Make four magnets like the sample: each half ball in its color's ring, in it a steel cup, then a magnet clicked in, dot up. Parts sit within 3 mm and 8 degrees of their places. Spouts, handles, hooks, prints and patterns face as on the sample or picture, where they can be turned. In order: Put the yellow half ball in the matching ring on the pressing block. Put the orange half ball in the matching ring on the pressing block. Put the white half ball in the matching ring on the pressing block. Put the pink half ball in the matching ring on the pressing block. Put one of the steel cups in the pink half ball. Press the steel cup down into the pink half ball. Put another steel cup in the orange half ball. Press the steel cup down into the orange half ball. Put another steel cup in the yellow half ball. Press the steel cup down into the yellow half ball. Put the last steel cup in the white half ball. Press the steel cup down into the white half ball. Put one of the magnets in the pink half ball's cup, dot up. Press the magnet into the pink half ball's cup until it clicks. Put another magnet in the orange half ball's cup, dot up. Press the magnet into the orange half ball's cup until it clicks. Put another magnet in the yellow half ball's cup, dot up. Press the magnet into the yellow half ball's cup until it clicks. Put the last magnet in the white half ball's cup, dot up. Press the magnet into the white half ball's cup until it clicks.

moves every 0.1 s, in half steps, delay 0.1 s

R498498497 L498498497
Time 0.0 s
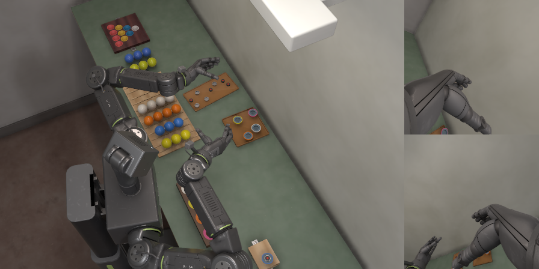C559 R501818446485528595599504514081t513490603i518589604m503590605r489590602l476588586e512824335 L505839526599512494496488401081t513510603i518411604m503411605r489410602l476412586e392853526

R498494497 L498494497
R498484497e500486500 L498482497e500484500
R498468497e500470500 L498466497e500468500
R498450497e500454500 L498450497e503454501
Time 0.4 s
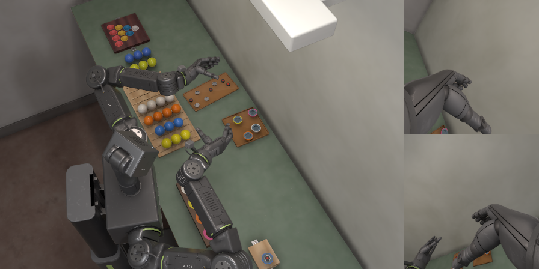C559 R501817446485528595599504514081t513490603i518589604m503590605r489590602l476588586e512824335 L505837526599512494496488401081t513510603i518411604m503411605r489410602l476412586e392852526

R498438497e498444501 L498438497e504448502
R498434497e498442501 L498434497e504446502
R498438497e498442501 L498436497e504446502
R498442497e501444502 L499440498e501446502
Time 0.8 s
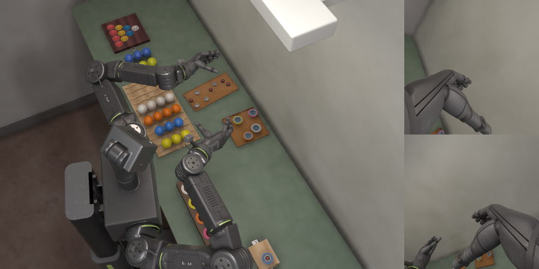C559 R501807446485528595599504514081t513490603i518589604m503590605r489590602l476588586e512816335 L505828526599512494496488401081t513510603i518411604m503411605r489410602l476412586e393845526

R498442497e501442502 L499440498e500442500
R498440497e501442502 L498440497e500440500
R498442497e500442500 L498440497e500440500
R498442497e500444500 L498442497e500442500
